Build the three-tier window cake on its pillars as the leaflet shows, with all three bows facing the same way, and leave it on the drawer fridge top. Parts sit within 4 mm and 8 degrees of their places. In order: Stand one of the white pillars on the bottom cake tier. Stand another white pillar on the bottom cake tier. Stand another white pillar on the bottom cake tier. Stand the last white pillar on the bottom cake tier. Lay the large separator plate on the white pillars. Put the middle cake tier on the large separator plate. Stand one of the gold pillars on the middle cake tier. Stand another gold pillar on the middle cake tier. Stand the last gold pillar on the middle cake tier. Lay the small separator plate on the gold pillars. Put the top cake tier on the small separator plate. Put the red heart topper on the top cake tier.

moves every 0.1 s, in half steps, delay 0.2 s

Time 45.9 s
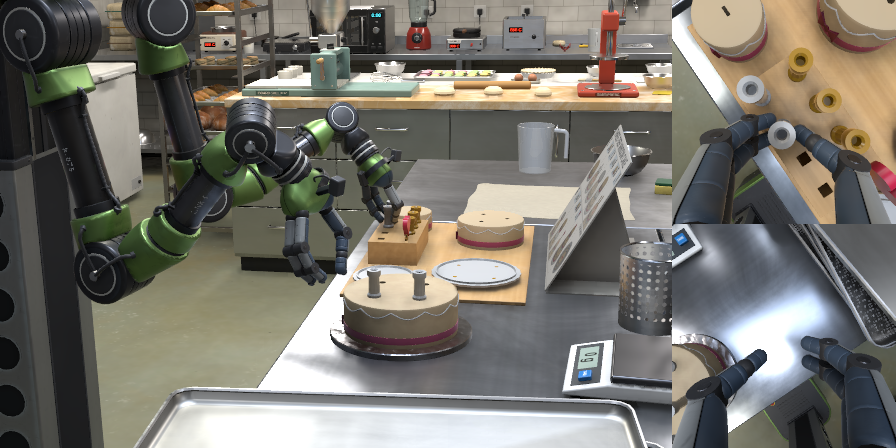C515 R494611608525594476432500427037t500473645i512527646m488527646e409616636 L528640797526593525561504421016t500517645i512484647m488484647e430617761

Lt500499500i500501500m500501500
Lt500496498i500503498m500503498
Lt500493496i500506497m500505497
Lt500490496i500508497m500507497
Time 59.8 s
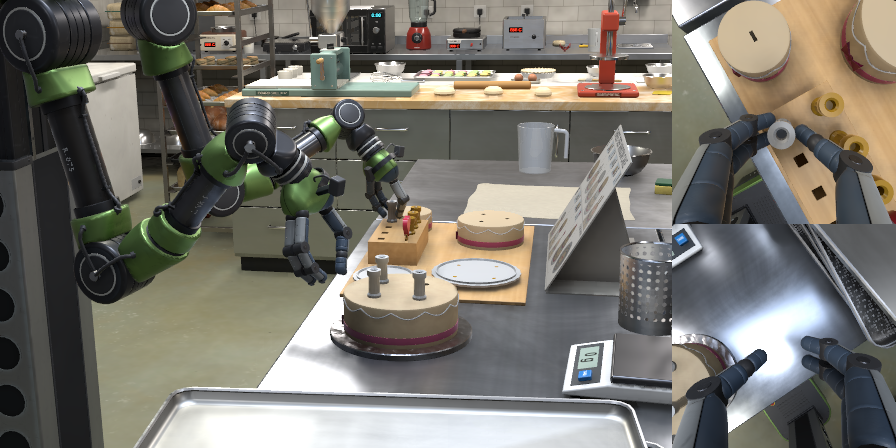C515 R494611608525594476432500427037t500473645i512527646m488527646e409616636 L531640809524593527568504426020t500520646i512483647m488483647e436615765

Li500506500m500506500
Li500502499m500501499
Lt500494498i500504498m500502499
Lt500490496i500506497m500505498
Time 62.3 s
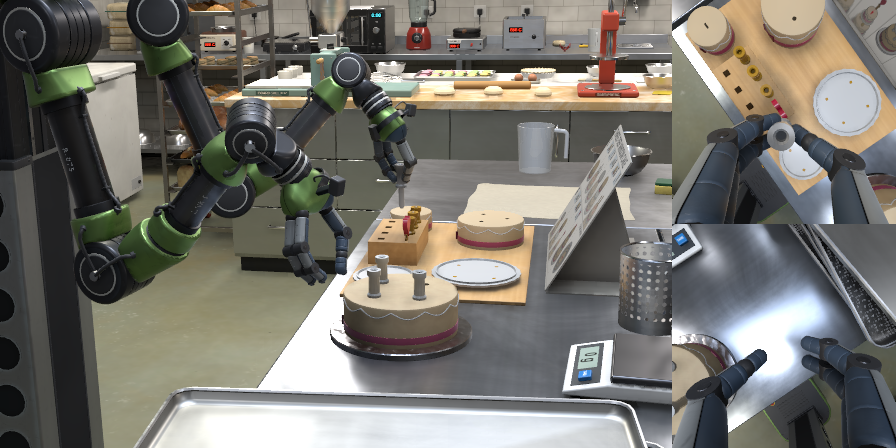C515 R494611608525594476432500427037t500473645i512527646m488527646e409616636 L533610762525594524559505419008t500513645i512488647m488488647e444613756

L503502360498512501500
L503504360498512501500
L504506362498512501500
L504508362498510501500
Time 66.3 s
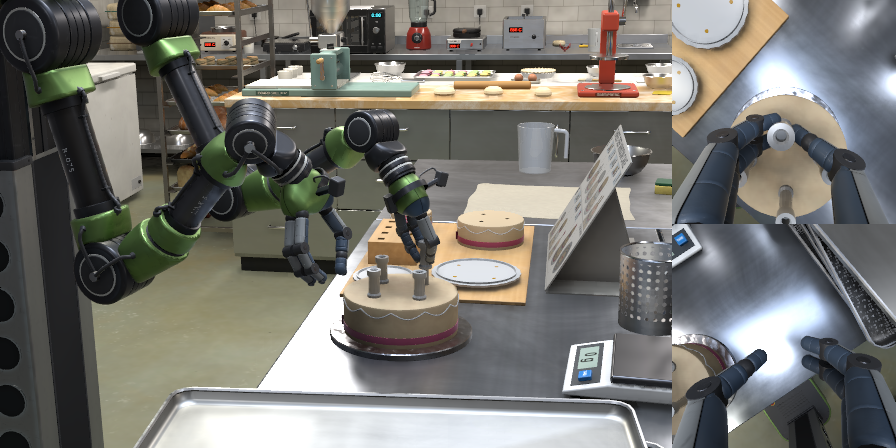C515 R494611608525594477432500427037t500473645i512527646m488527646e409616636 L537626676527595517541505409008t500513645i512488647m488488647e450608728

L498512501
L498512501
L499514503
L499514503
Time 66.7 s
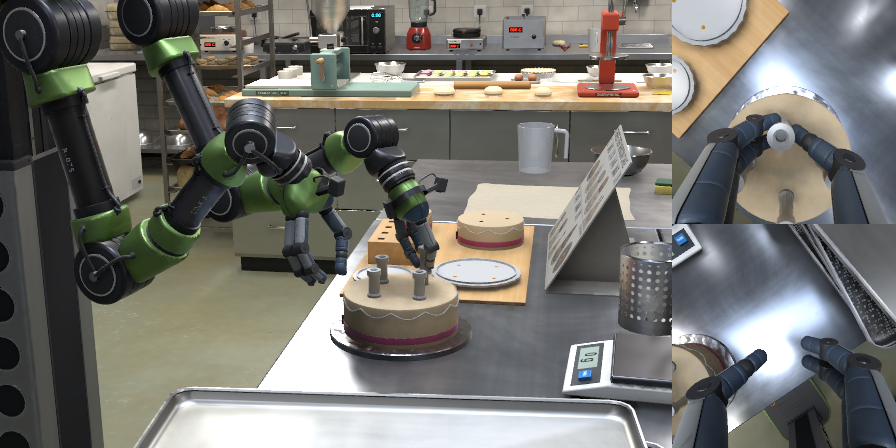C515 R494611608525594477432500427037t500473645i512527646m488527646e409616636 L537629676527595517541505409008t500513645i512488647m488488647e449608729

L499514503
L498512501
L498512501
L498512501
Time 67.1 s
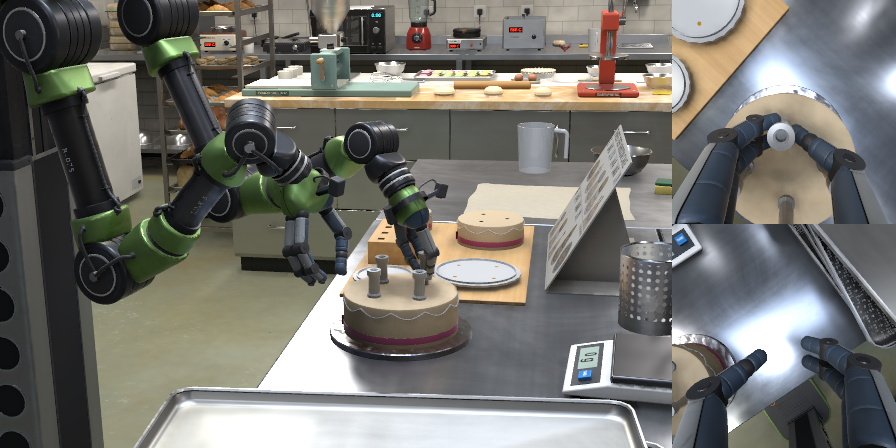C515 R494611608525594477432500427037t500473645i512527646m488527646e409616636 L537632676527595517541505409008t500513645i512488647m488488647e448609729

L498512501
hold
hold
Lt500492497i500508497m500507497
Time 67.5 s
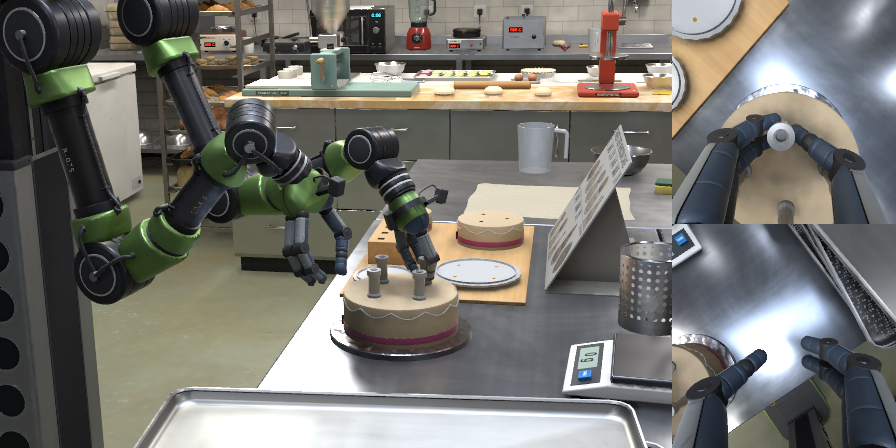C515 R494611608525594477432500427037t500473645i512527646m488527646e409616636 L537634676527595517541505409008t500513645i512488647m488488647e448609729

Lt500497499i500503499m500503499
Lt500501500i500499500m500499500
Lt500502500i500498500m500498500
Lt500503500i500497500m500497500
Lt500504500i500496500m500496500
Lt500508500i500491500m500491500
Lt500506500i500493500m500493500
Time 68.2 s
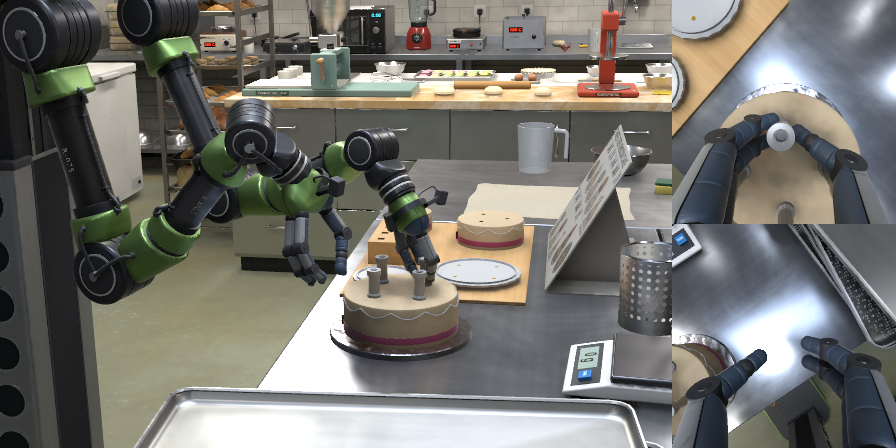C515 R494611608525594477432500427037t500473645i512527646m488527646e409616636 L537634676527595517541505409013t500516645i512486647m488486646e448609729

hold
hold
hold
hold
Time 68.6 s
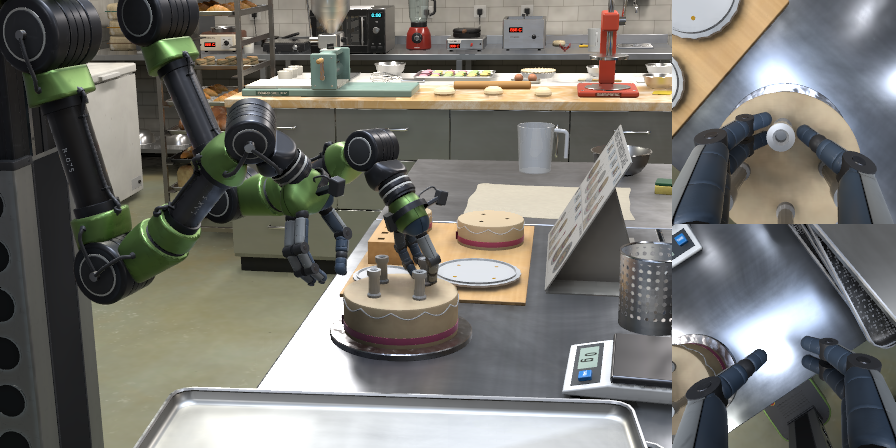C515 R494611608525594477432500427037t500473645i512527646m488527646e409616636 L537634676527595517541505409028t500523645i512478647m488478647e448609730

R507494516 L499480503
R518490536 L500460504
R535488563502498499500 L506440519499502498500
R547492586503496497500 L517436538497504499500t500504500i500496500m500496500
R557496604503494497500 L536456570496508500500t500505500m500495500
R561498613503494497500 L549482594493514499500m500496500
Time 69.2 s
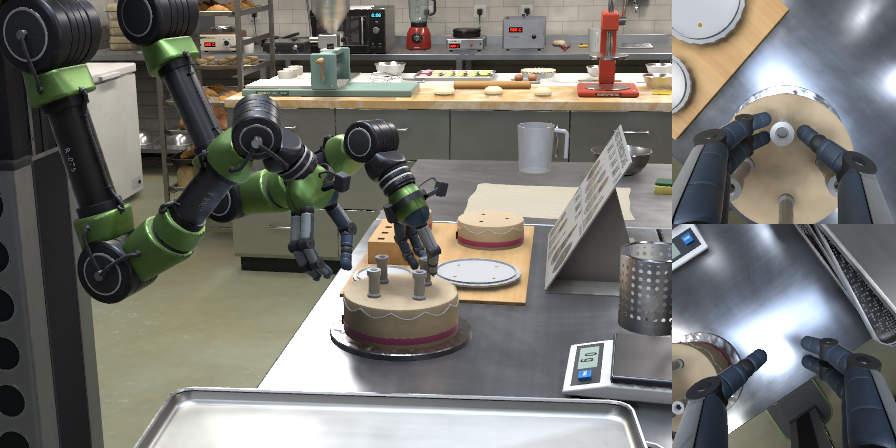C515 R497610613525594477432500427037t500473645i512527646m488527646e411615637 L537629677527595517540505409028t500523645i512478647m488478647e449609729

R563502616505494496500 L559504612492518497500
R563504616505494496500 L561514617492520497500
R562508615506492495500 L561516617489522496500
R563508612506492495500 L560518615489524496500
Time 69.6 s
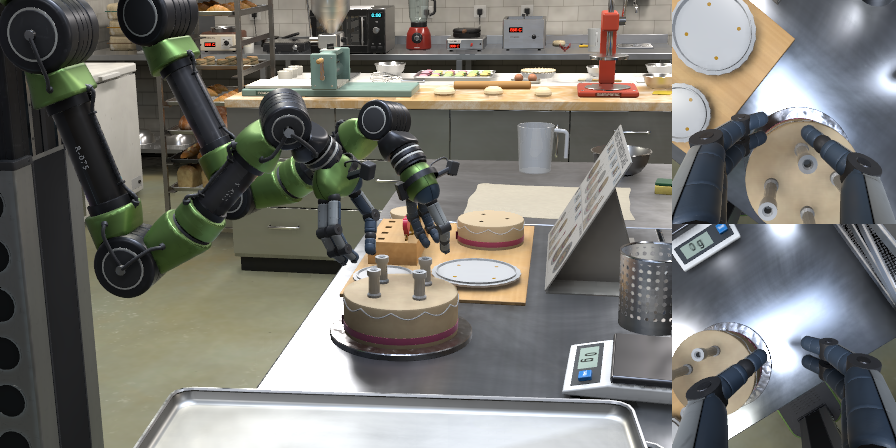C515 R508609631527594479434502425037t500473645i512527646m488527646e417614641 L545624691529595512534501406037t500528646i512474647m488474647e452609735

R563510612506492495500 L560520615488524497500
R563512612506492495500 L560522614488526497500
R563514612506492495500 L560522615488526497500
R563516612506492493500 L562522615489526496500
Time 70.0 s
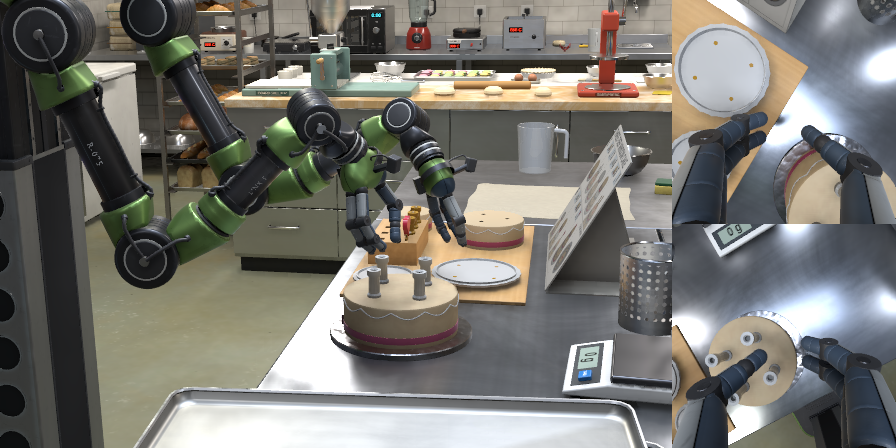C515 R519611651530594483437506422037t500473645i512527646m488527646e423612646 L556628710532595501520494402037t500528646i512474647m488474647e456608744

R561518611506490493500 L561524613489524496500
R561520611506490493500 L559526612489524496500
R562522608506492495500 L559526612489522496500
R562524608506492495500 L559526612489522496500
